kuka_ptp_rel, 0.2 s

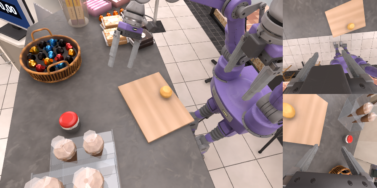R joints -6 24 63 28 60 60, 610 -15 146, 36 46 -81, 79 31 52, 80. L joints 8 10 31 1 83 -8, 349 222 279, 0 0 -100, 0 -100 0, 80. Torso joints 291. Camera 665 445 616, -17 -55 -82, -97 22 5

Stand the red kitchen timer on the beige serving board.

R: PTP_REL {A1 -0.08, A2 0.40, A3 6.23, A4 6.95, A5 -5.87, A6 12.85}
L: PTP_REL {A1 0.03, A2 0.10, A3 -0.01, A4 0.01, A5 0.02, A6 -0.03}
